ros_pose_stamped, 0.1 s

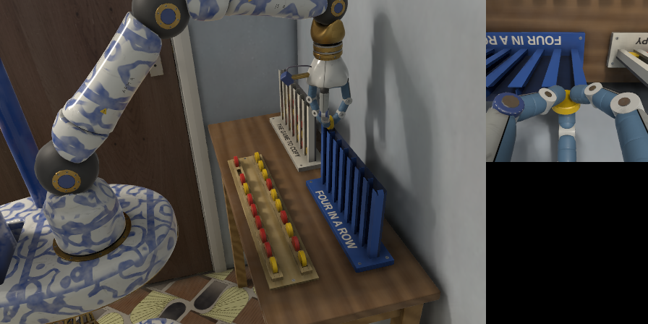R 605 86 962, 1 0 -100, 50 87 0, 9, tips 0 -10 146, 10 6 145, -13 8 146. Base. Camera 287 -728 1425, 12 83 -54, 98 -20 -9
pose: {position: {x: 0.6049, y: 0.0862, z: 0.9620}, orientation: {x: 0.257, y: 0.966, z: 0.001, w: 0.004}}
gripper: {position: 0.0094}
thumb: {thumb_x: 0.0000, thumb_y: -0.0105, thumb_z: 0.1456}
index: {index_x: 0.0104, index_y: 0.0063, index_z: 0.1450}
middle: {middle_x: -0.0135, middle_y: 0.0077, middle_z: 0.1463}
base: {forward: 0.0000, left: 0.0000, turn_left: 0.000}

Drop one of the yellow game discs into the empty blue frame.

pose: {position: {x: 0.6050, y: 0.0863, z: 0.9608}, orientation: {x: 0.261, y: 0.965, z: 0.001, w: 0.004}}
gripper: {position: 0.0000}
thumb: {thumb_x: 0.0000, thumb_y: -0.0088, thumb_z: 0.1450}
index: {index_x: 0.0094, index_y: 0.0074, index_z: 0.1450}
middle: {middle_x: -0.0095, middle_y: 0.0047, middle_z: 0.1443}
base: {forward: 0.0002, left: 0.0000, turn_left: 0.000}
